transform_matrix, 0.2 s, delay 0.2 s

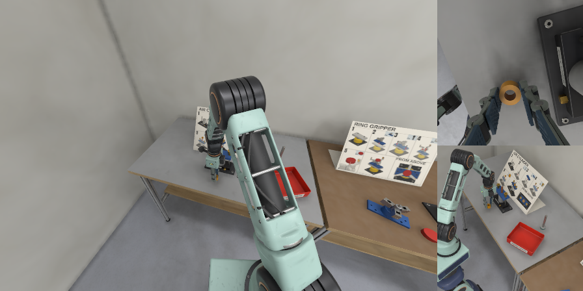R 502 175 43, -1 -1 -100, 97 -25 0, 31. Base. Camera 4 138 717, 75 3 -67, 4 -100 0
matrix: 0.254 0.967 -0.005 0.502 0.967 -0.254 -0.010 0.175 -0.011 -0.003 -1.000 0.043; gripper: 0.031
base: 0.000 0.000 0.000

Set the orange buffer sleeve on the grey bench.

matrix: 0.254 0.967 -0.001 0.501 0.967 -0.254 -0.008 0.175 -0.008 0.001 -1.000 0.025; gripper: 0.025
